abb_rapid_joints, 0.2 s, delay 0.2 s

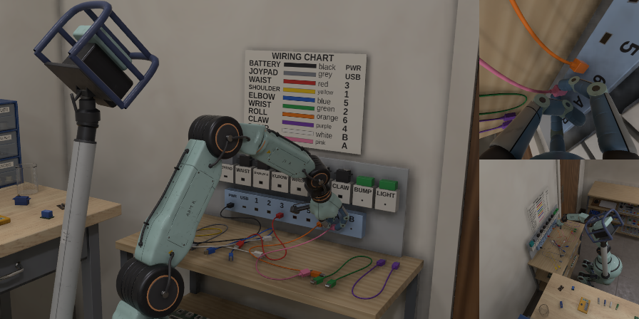R joints 21 13 92 32 30 -40, 624 -171 74, 60 -2 -80, 80 -4 60, 20, tips 0 28 102, 13 0 141, -13 1 141. Torso joints 48. Base. Camera -941 -800 652, 83 51 -22, 53 -85 1
MoveAbsJ [21.0,13.2,92.3,32.0,29.5,-40.1], vmax, fine, tool0;
g_MoveTo 20.4;
Set_thumb [0.0,28.4,102.1];
Set_index [12.7,-0.2,141.0];
Set_middle [-13.4,1.2,141.1];
Set_torso [47.6];
Set_base [0.0,0.0,0.0];

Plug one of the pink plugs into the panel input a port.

MoveAbsJ [21.0,13.5,92.1,32.1,29.3,-40.1], vmax, fine, tool0;
g_MoveTo 5.9;
Set_thumb [0.0,28.3,102.2];
Set_index [4.3,1.7,135.8];
Set_middle [-4.5,2.6,135.8];
Set_base [0.3,0.0,0.0];
